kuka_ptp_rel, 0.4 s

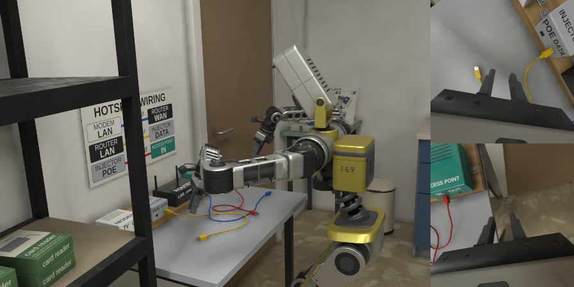R joints 114 73 -106 122 -102 74 51, 449 -300 950, 45 0 -89, 0 -100 0, 31. L joints 91 62 -91 121 -110 94 101, 429 290 894, 26 24 -93, 68 -73 0, 31. Torso joints 332. Base. Camera -400 1509 1476, 49 -84 -23, -87 -50 -5

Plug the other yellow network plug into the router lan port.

R: PTP_REL {A1 0.07, A2 -0.03, A3 0.05, A4 -0.03, A5 0.09, A6 0.08, A7 -0.02}
L: PTP_REL {A1 0.75, A2 2.43, A3 -0.94, A4 4.28, A5 4.20, A6 4.48, A7 17.51}
